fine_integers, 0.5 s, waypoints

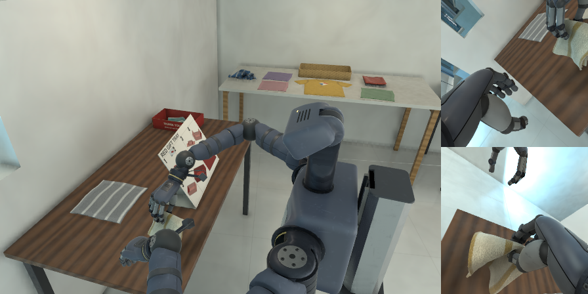R 544 -2 929, 6 23 -97, 23 94 24, 9, tips 14 39 122, 20 62 125, 5 63 125, -13 59 121, -28 61 109. L 481 216 965, 14 -4 -99, -95 28 -14, 52, tips 15 -13 124, 21 -80 125, 4 -80 126, -13 -81 122, -27 -83 110. Base. Camera 47 696 1703, 32 -80 -50, -93 -36 -1
54399,-219,92879,3715,30668,3749,860,1428,3897,12217,2045,6221,12500,453,6294,12453,-1291,5881,12138,-2786,6059,10933,48080,21600,96493,-18272,24432,-1727,5190,1504,-1324,12446,2101,-8003,12542,389,-8024,12576,-1293,-8050,12150,-2742,-8279,10956,0,0,0

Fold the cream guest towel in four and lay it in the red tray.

54094,-1887,94221,5925,29799,4503,0,1681,4570,12029,2074,5691,12277,462,6015,12341,-1287,5915,12114,-2780,6054,10934,48048,20781,97744,-18406,24393,-1611,5214,1517,-1297,12447,2106,-7968,12541,390,-8019,12580,-1290,-8068,12153,-2731,-8277,10957,8,0,0
